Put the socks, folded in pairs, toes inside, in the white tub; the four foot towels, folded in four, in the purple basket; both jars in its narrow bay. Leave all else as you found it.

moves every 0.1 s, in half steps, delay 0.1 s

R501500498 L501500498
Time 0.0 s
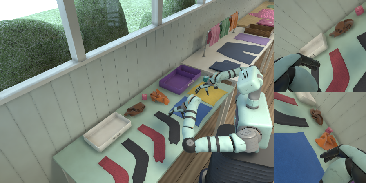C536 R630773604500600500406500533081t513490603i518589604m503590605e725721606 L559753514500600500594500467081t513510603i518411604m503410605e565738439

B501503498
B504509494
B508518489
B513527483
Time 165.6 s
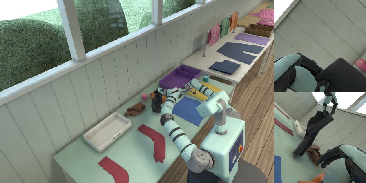C536 R577792620451587488416450480049t513508605i517570605m503570605e660773575 L530757584466588533562548438004t515466602i518449605m503449604e535733483

L490528461499514498500
L488528464500514500500e452506465
L488528462500514500500
L487528460498514499500
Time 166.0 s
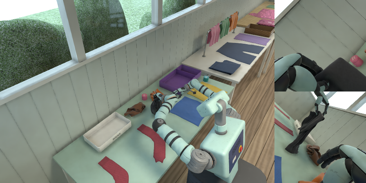C536 R577792620451587488416450480049t513508605i517570605m503570605e660773575 L528763577470588537556548432004t515466602i518449605m503449604e522735475

L487528460498514499500
L489528459499516498500
L490524463500514500500
L493514479500508500500
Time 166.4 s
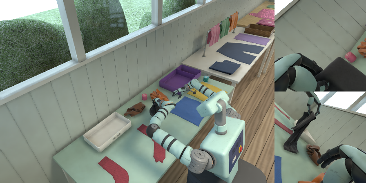C536 R577792620451587488416450480049t513508605i517570605m503570605e660773575 L525770568475588540547547425004t516466602i518449605m503449604e512738466

hold
hold
L501498498
hold
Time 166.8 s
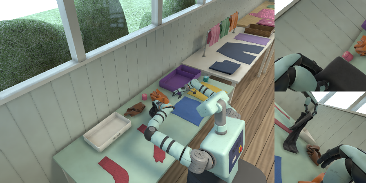C536 R577792620451587488416450480049t513508605i517570605m503570605e660773575 L524772565476588541544547424004t516466602i518449605m503449604e510739463

hold
hold
hold
hold
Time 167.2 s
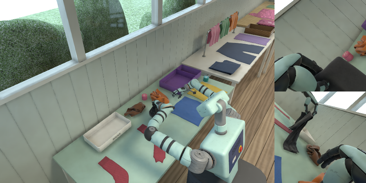C536 R577792620451587488416450480049t513508605i517570605m503570605e660773575 L524772565476588541544547424004t516466602i518449605m503449604e510739463

hold
hold
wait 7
R498498494 L498500494 B500499500
R498498492 L498500492 B501497500
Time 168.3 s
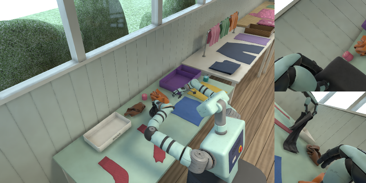C536 R577792620451587488416450480049t513508605i517570605m503570605e660773575 L524772565476588541544547424004t516466602i518449605m503449604e510739463

R497500490 L497500490 B501495500
R497502488 L497500488 B502494500
R496500485 L496498485 B502493500
R494498483 L493500481 B502492500
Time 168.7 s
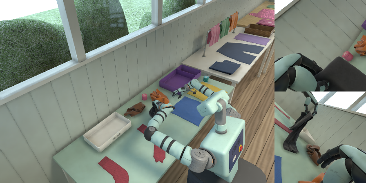C536 R577792620451587489416450480049t513508605i517570605m503570605e662774576 L524772565476588541544547424004t516466602i518449605m503449604e510739463

R493498479 L493500479 B503491500
R492500477 L490500478e490492484 B503490500
R490502478 L490500478 B503488500
R489500474 L491498475 B504487500
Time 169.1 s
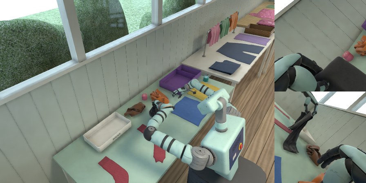C536 R577791620451587489416450480049t513508605i517570605m503570605e666775579 L524772565476588541544547424004t516466602i518449605m503449604e509738463

R489498474 L489498474 B504487500
R489500472 L487502472 B504486500
R488500468 L488500468 B504485501
R488500470 L488500470 B504485501
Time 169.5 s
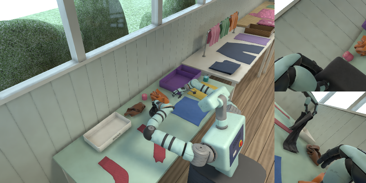C536 R577792620451587489416450480049t513508605i517570605m503570605e670776584 L524772565476588541544547424004t516466602i518449605m503449604e509738464

R488498470 L488500470 B504485500
R488498468 L488500468 B505485500
R488500468 L486500469 B505484500
R486500469 L486500471 B504484500
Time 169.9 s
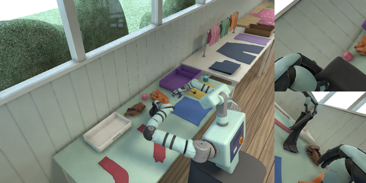C536 R577791620451587489416450480049t513508605i517570605m503570605e675777590 L524771565476588541545547424004t516466602i518449605m503449604e509738464

R488500470 L488500470e490490471 B504485500
R490498470 L488498470 B504486500
R488500470 L488500470 B504486500
R489500472 L489500472 B504486500
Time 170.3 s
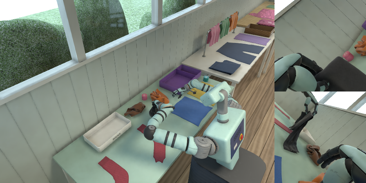C536 R577792620451587489416450480049t513508605i517570605m503570605e679778596 L524771565476588541544547424004t516466602i518449605m503449604e509736463

R490500476 L490500476 B504487500
R492498477 L490500476 B503488500
R490498478 L492500477 B503489500
R493498479 L494500479 B503490500
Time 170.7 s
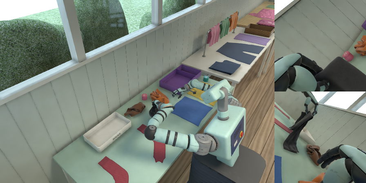C536 R577792620451587488416450480049t513508605i517570605m503570605e682778601 L524772565476588541544547424004t516466602i518449605m503449604e510736463

R493500481e501494502 L494500483 B503492500
R494500485 L494500485 B502493500
R495498487 L495500487 B501494500
R499500488 L497500488 B501495500
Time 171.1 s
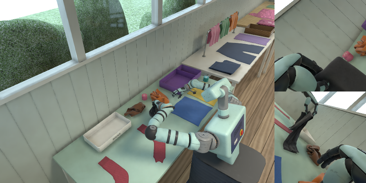C536 R577792620451587488416450480049t513508605i517570605m503570605e684777605 L524772565476588541545547424004t516466602i518449605m503449604e511736463

R500500492 L498498492
L499500496 B501499500
hold
hold
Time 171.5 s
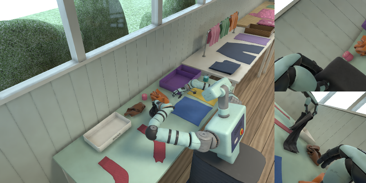C536 R577792620451587488416450480049t513508605i517570605m503570605e684777607 L524772565476588541545547424004t516466602i518449605m503449604e512736463

hold
hold
hold
hold
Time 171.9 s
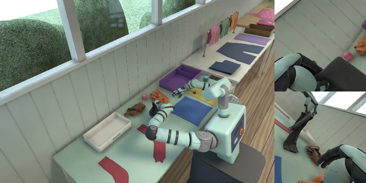C536 R577792620451587488416450480049t513508605i517570605m503570605e684777607 L524772565476588541545547424004t516466602i518449605m503449604e512736463

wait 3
L495500503500488500500
L490500509499476498500
L489502513498470499500
L488502516498470501500
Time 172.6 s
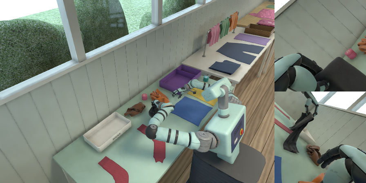C536 R577792620451587488416450480049t513508605i517570605m503570605e684777607 L523772566473588538552547428004t516466602i518449605m503449604e512736466

L483502515498470501500
L483504515498470499500
L484504517499470498500
L482504517499472498500e518498545
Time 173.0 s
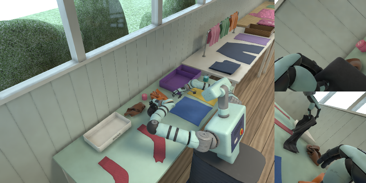C536 R577792620451587488416450480049t513508605i517570605m503570605e684777607 L519772570466589529568545441004t515466602i518449605m503449604e515737476

L477506516498472499500e520496544
L475506517498470499500
L472508518499470498500
L470508518499470498500
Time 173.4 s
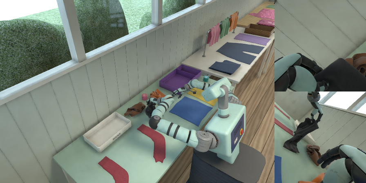C536 R577791620451587488416450480049t513508605i517570605m503570605e684777607 L514774574463591520580542457004t514466602i518449605m503449604e519737486

L469510516499470498500
L469510516500470500500
L469510514500470500500
L468510511500470500500
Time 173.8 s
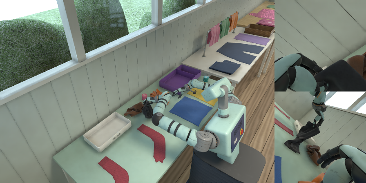C536 R577792620451587488416450480049t513508605i517570605m503570605e684777607 L506776578461591510589541477004t513466602i518449605m503449604e525739496

L467510509501470502500
L469510506502470501500
L482506501501482502500
hold
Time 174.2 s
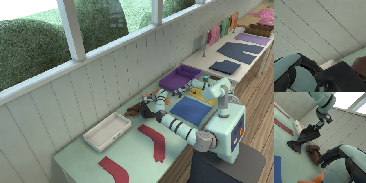C536 R577792620451587488416450480049t513508605i517570605m503570605e684777607 L499779580460592500592540499005t513466602i518449605m503448604e532742505

hold
hold
hold
hold
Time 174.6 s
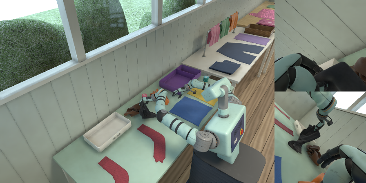C536 R577792620451587488416450480049t513508605i517570605m503570605e684777607 L498779580459591499591541500005t512466602i518449605m503448604e533742505

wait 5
L511504501501498502500
L518510504501496504500
L520514505501494504500
L522514505501494504500
